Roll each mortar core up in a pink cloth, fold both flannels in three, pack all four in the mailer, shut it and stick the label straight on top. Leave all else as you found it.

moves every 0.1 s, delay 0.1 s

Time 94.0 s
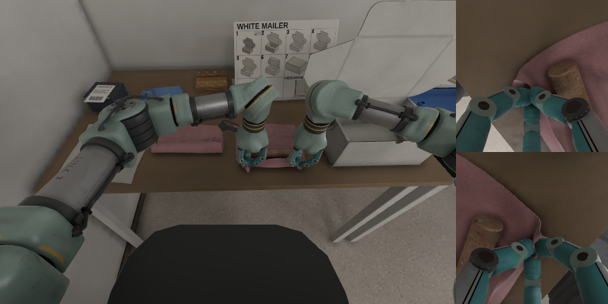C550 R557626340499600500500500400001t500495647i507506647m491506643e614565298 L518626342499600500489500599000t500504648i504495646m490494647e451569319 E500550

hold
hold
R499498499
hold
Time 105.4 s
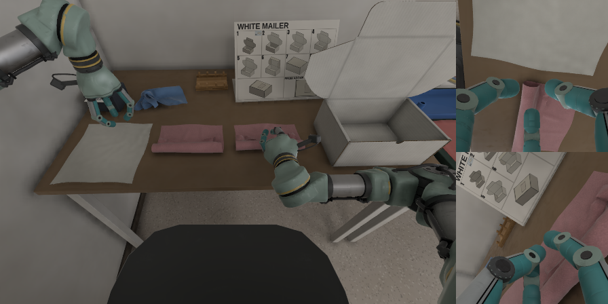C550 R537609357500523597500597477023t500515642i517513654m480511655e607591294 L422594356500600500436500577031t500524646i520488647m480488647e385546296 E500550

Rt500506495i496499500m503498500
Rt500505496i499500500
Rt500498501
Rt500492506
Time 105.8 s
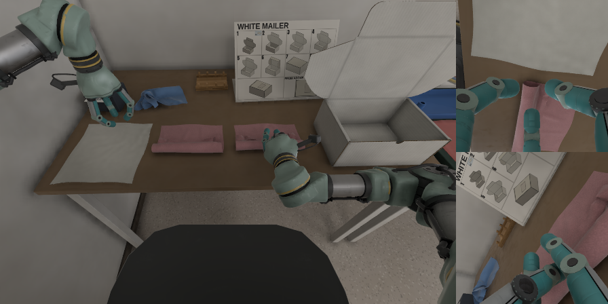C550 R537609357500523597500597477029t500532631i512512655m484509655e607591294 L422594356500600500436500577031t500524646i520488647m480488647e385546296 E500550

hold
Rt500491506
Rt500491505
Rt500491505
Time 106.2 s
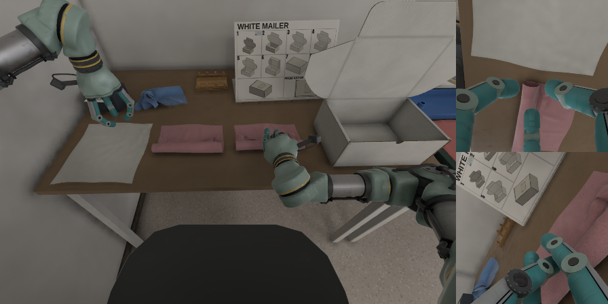C550 R537609357500523597500597477023t500524637i513512655m485508655e607591294 L422594356500600500436500577031t500524646i520488647m480488647e385546296 E500550

Rt500491505
Rt500491504
Rt500491504
Rt500491504
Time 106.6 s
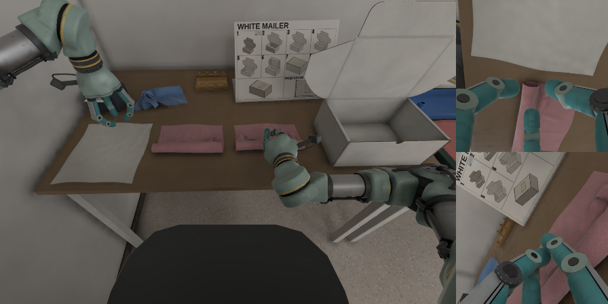C550 R537609357500523597500597477015t500512643i513512655m485508655e607591294 L422594356500600500436500577031t500524646i520488647m480488647e385546296 E500550

Rt500491504
Rt500490503
Rt500490503
Rt500490503
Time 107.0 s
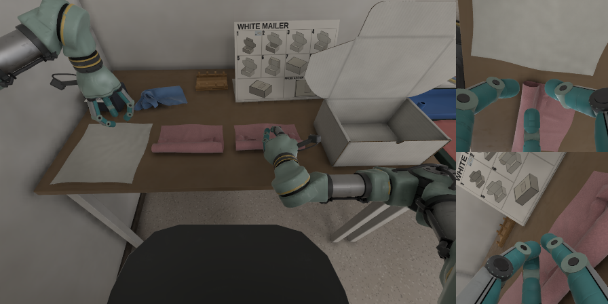C550 R537609357500523597500597477008t500500648i513512655m485508655e607591294 L422594356500600500436500577031t500524646i520488647m480488647e385546296 E500550

Rt500490502
R500500500t500490502
R500503501t500490501
R500506504t500490500
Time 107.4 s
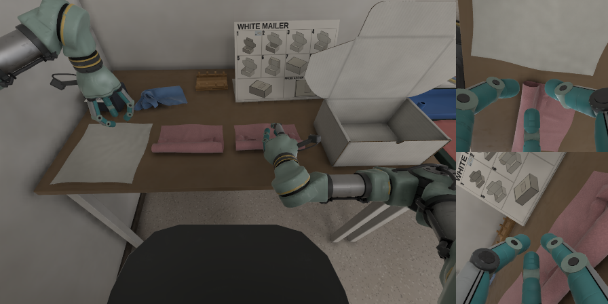C550 R537609358500523597500597477016t500487651i513512655m485508655e607591294 L422594356500600500436500577031t500524646i520488647m480488647e385546296 E500550

R501510506499500500500t500492499
R501511507t500493498
R501512507498500501500t500493498
R500512507t500493498
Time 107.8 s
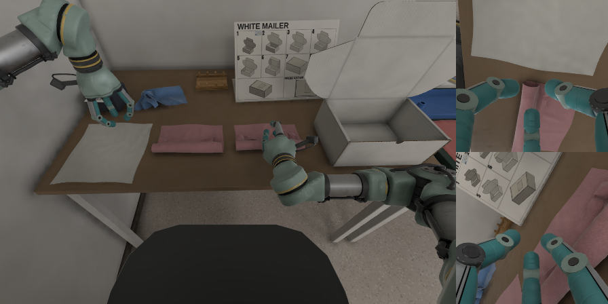C550 R537612360500524597500597476023t500477651i513512655m485508655e607591294 L422594356500600500436500577031t500524646i520488647m480488647e385546296 E500550

R500513506t500492498
R500511504499500500500t500491498
R501509502t500491498
R500507500t500491498
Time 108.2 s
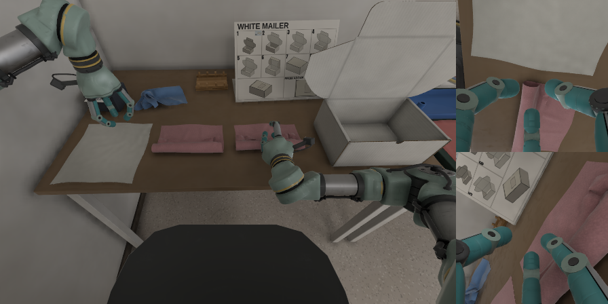C550 R537617362500525597500597475030t500467648i513512655m485508655e606592294 L422594356500600500436500577031t500524646i520488647m480488647e385546296 E500550

R500506499t500495498
R500504499t500499498
R500504499t500502498
R501503499
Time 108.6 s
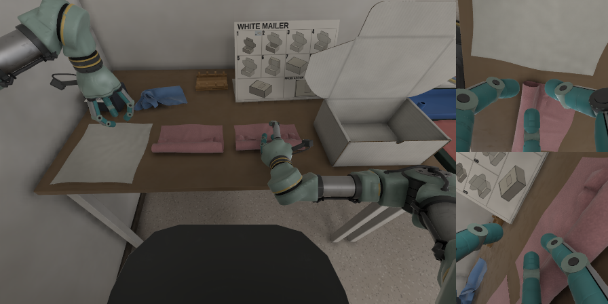C550 R537620363500526597500597474035t500459645i513512655m485508655e605592294 L422594356500600500436500577031t500524646i520488647m480488647e385546296 E500550

R501503499
hold
Rt500499500
Rt500498501
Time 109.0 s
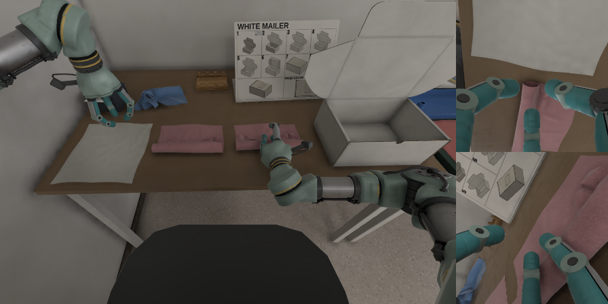C550 R537621363500525597500597475032t500461644i512510655m485508655e605593293 L422594356500600500436500577031t500524646i520488647m480488647e385546296 E500550

hold
Rt500498501
R500499499
hold
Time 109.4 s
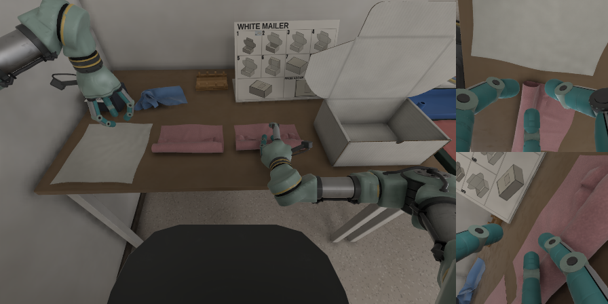C550 R537621363500526597500597474033t500459645i512510654m485508655e605593293 L422594356500600500436500576031t500524646i520488647m480488647e386546297 E500550

R500500498
R500501500
R500501504t500501500
R501500508
R501500511i500504501
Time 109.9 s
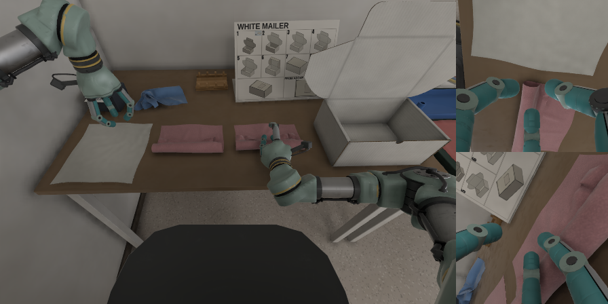C550 R537621363500526597500597474033t500458645i512508654m485508655e605593294 L422594356500600500436500577031t500524646i520488647m480488647e385546297 E500550

R501500511
R500500511
R500500510
R500499511
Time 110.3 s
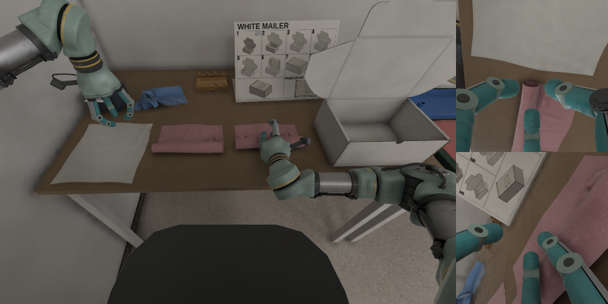C550 R537621367500526597500597474033t500459645i513508655m485508655e604592295 L422594356500600500436500577031t500524646i520488647m480488647e386546297 E500550

R501499511
R501499511
R500499510t500501499
R500499510e496493507
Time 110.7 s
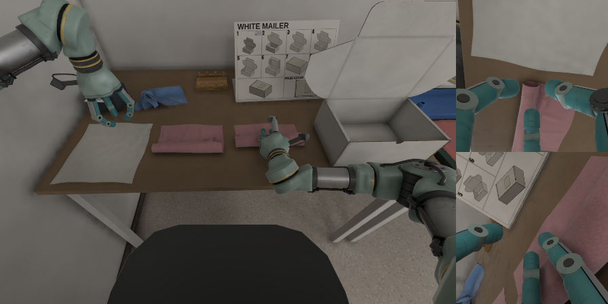C550 R537622371500526597500597474033t500459645i512509655m485508655e604590296 L422594356500600500436500577031t500524646i520488647m480488647e386546297 E500550

R500499510
R501499511
R501499511
R501499511
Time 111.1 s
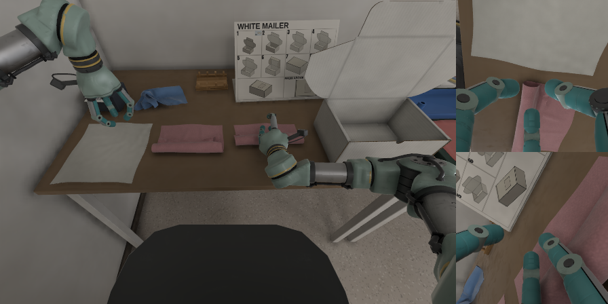C550 R537622375500526597500597474033t500460644i512510655m485508655e602588298 L422594356500600500436500577031t500524646i520488647m480488647e385546296 E500550

R501498508t500499500
hold
Rt500499501
hold
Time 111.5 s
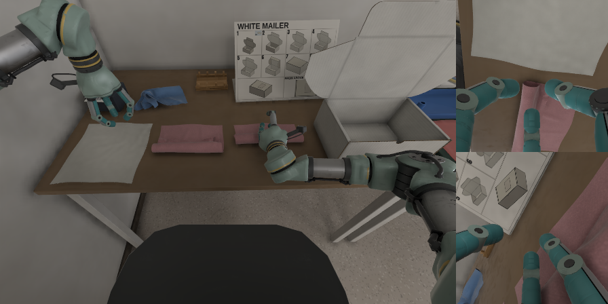C550 R537622378500526597500597474034t500459644i512511655m485508655e602587299 L422594356500600500436500577031t500524646i520488647m480488647e386546296 E500550

R500499499
hold
hold
R500498502
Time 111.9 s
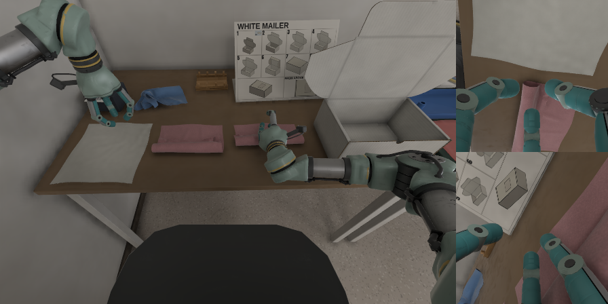C550 R537622378500526597500597474034t500459645i512512655m485508655e601587299 L422594356500600500436500577031t500524646i520488647m480488647e385546296 E500550

R501498506t500501499
R501498509
R500498510
R500498510
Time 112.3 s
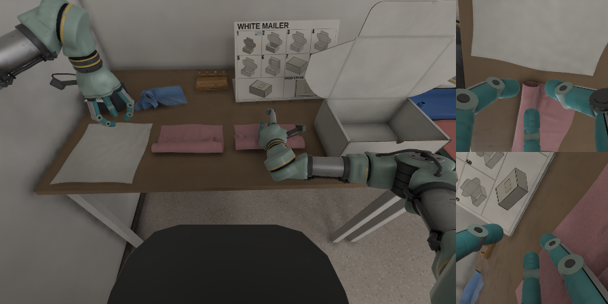C550 R537622380500526597500597474034t500460645i512512655m485508655e601587300 L422594356500600500436500577031t500524646i520488647m480488647e385546296 E500550

R500498511
R501498511
R501498510
R501499510
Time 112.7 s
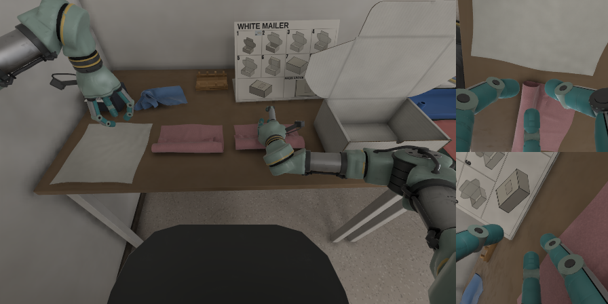C550 R537621385500526597500597474034t500460644i512512655m485508655e600586301 L422594356500600500436500577031t500524646i520488647m480488647e385546296 E500550

R501499510
R500499510
R500499510
R500500510
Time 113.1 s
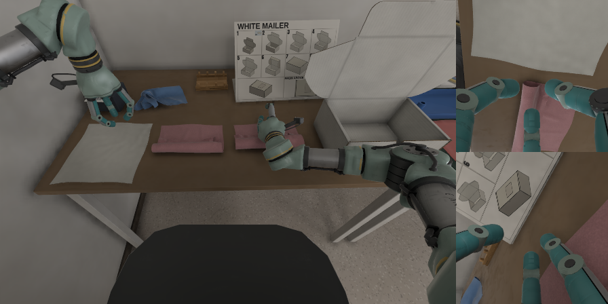C550 R537621388500526597500597474034t500460644i512512655m485508655e598585303 L422594356500600500436500577031t500524646i520488647m480488647e385546296 E500550

R501500510
R501501510
R501501510
R501501508
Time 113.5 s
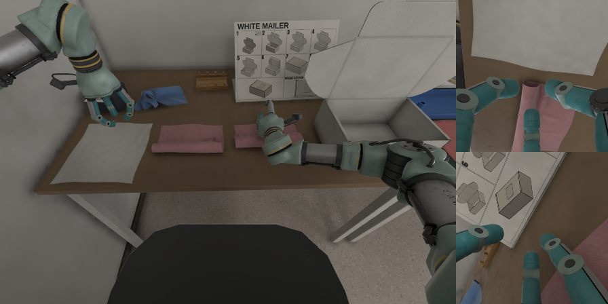C550 R537621393500526596500596474034t500460644i512512655m485508655e597584304 L422594356500600500436500576031t500524646i520488647m480488647e386546296 E500550

hold
hold
hold
R501498498
